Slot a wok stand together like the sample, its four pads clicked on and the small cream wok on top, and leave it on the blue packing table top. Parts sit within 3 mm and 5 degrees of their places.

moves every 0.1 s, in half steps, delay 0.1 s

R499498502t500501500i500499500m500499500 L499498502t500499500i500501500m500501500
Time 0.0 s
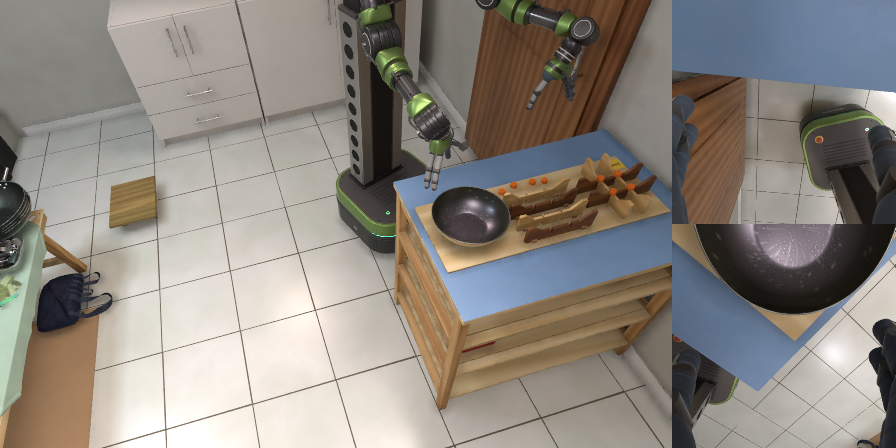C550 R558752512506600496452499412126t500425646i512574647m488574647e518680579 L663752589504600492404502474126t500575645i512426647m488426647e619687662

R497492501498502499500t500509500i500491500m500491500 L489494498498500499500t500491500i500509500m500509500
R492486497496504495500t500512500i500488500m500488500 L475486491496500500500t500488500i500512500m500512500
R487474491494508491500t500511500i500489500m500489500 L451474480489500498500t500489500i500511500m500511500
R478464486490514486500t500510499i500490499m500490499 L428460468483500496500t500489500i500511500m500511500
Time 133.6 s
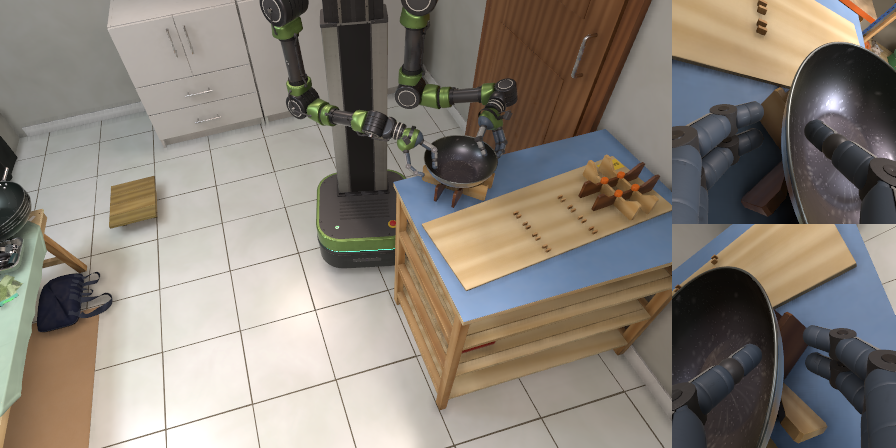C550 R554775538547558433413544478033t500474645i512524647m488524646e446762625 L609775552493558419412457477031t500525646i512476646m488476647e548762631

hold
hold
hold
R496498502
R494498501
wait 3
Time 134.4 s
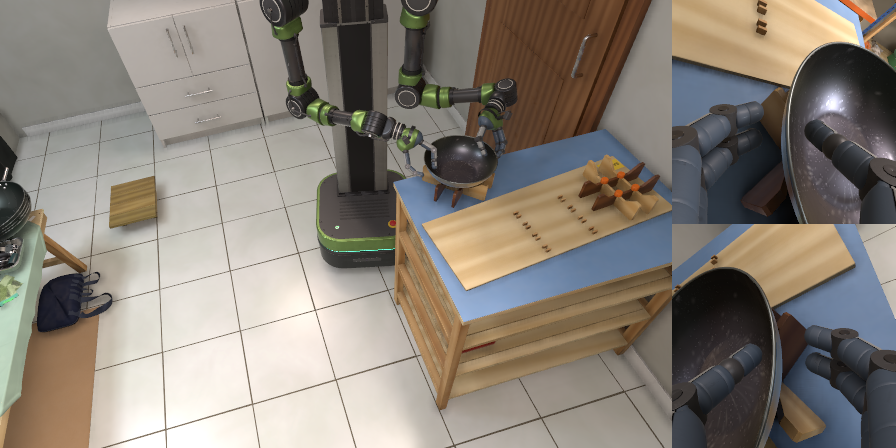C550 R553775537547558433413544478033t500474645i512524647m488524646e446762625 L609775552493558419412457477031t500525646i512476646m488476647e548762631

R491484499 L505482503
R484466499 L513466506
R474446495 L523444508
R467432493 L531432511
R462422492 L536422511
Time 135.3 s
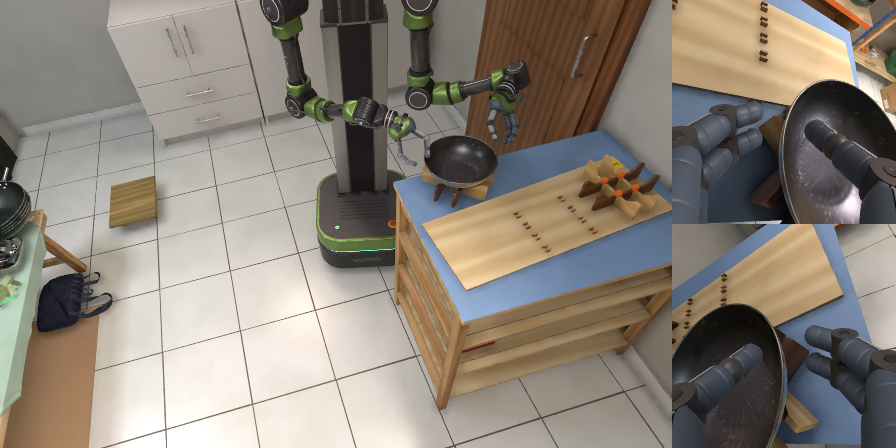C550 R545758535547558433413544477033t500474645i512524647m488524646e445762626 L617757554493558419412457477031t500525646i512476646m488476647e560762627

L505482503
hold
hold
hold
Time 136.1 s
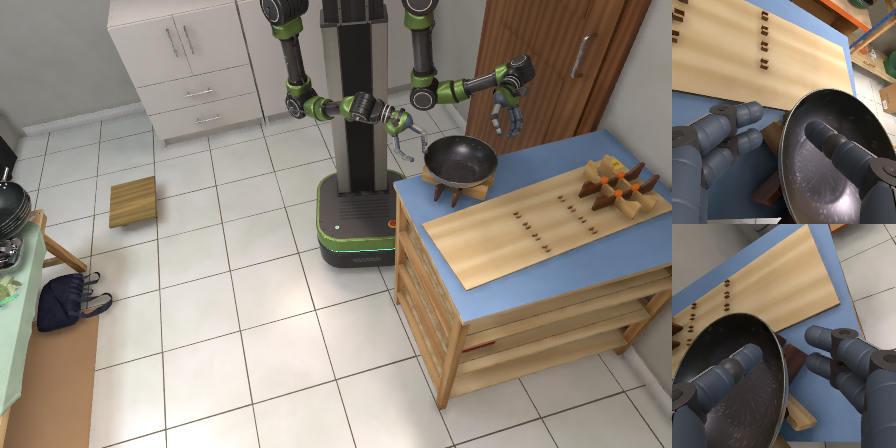C550 R544755535547558433413544478033t500474645i512524647m488524646e446762625 L618754554493559419412457477031t500525646i512476646m488476647e561761626

hold
hold
hold
hold
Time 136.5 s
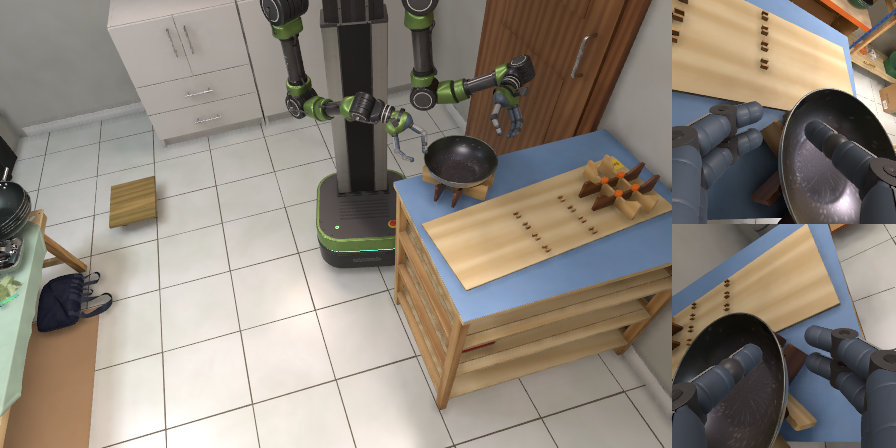C550 R544755535547558433413544478033t500474645i512524647m488524646e446762625 L618754554493559419412457477031t500525646i512476646m488476647e561761626

done
